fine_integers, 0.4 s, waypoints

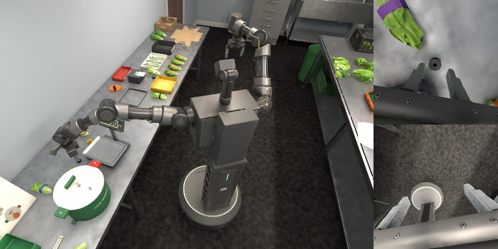R 565 -285 362, 0 0 -100, 0 -100 0, 110. L 132 899 52, 0 0 -100, 92 38 0, 46. Base. Camera -753 446 1146, 66 -19 -73, -26 -97 2
56470,-28468,36220,31415,-4,-3,11000,13154,89912,5241,17473,26098,-14,4551,0,0,0

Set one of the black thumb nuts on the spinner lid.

56462,-28460,36228,31415,-2,2,11000,13054,89802,1508,18262,25552,-18,4551,-14,0,-3
